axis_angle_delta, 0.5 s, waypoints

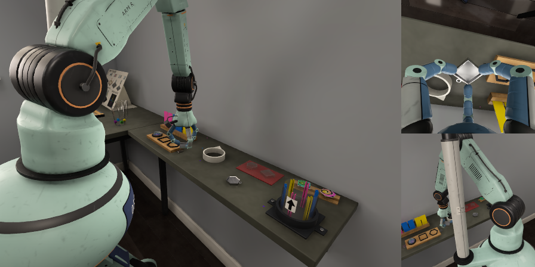R 281 297 54, 1 0 -100, -6 100 0, 44, tips 0 -31 132, 26 14 132, -27 15 133. Base. Camera 98 -463 410, 29 88 -36, 95 -31 1

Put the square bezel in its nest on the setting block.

position: -4.7 14.2 -0.2; rotation: -0.01 0.01 1.00 27.6; gripper: 3.0; thumb: 0.0 0.3 -0.1; index: -0.7 -0.2 -0.3; middle: 0.7 -0.4 -0.3
